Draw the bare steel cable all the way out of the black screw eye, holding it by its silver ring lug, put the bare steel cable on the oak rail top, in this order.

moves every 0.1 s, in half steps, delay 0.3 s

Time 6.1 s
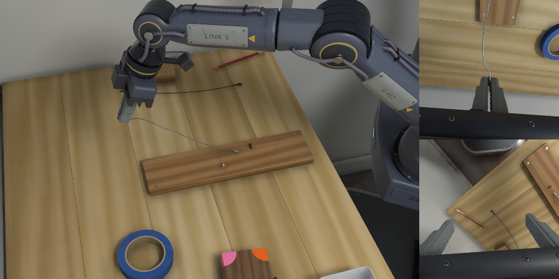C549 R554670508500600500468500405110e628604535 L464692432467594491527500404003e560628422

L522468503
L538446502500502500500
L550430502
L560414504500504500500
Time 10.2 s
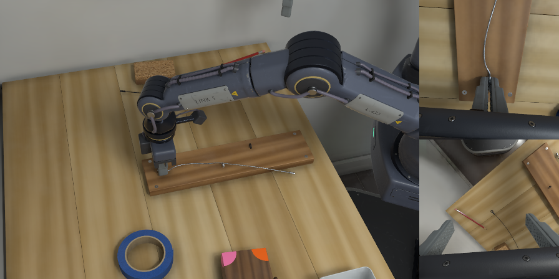C549 R554670508500600500468500405110e628604535 L482737434500600500523500403003e551642420

hold
hold
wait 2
L502494500500500500506
L504482500
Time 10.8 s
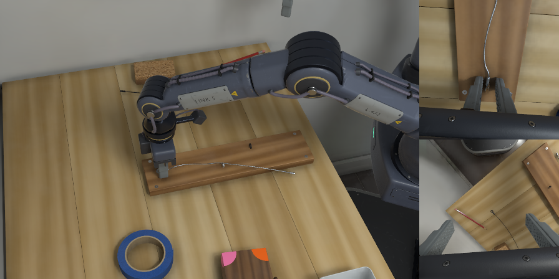C549 R554670508500600500468500405110e628604535 L482737434500600500523500403022e551642420

L508464500500500502513
L516442501
L524424499500500500511
L538414498
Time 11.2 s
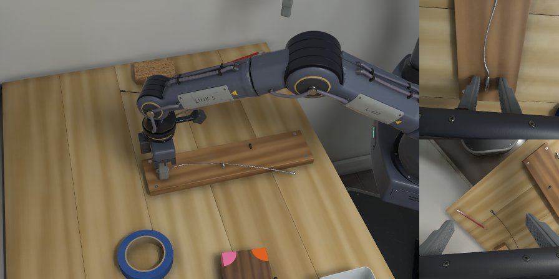C549 R554670508500600500468500405110e628604535 L482735434500600500523500403035e552640419

L548410496500500500509
L550416496
L546426496500500500504
L536446497
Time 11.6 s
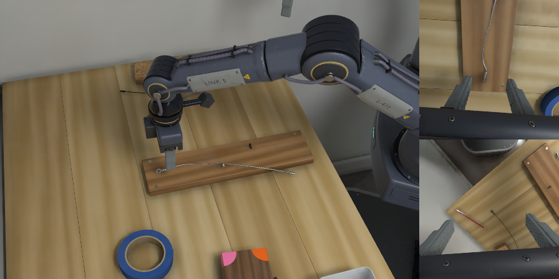C549 R554670508500600500468500405110e627604535 L488719433500600500523500403059e560628417

L524464499
L512482500
hold
hold
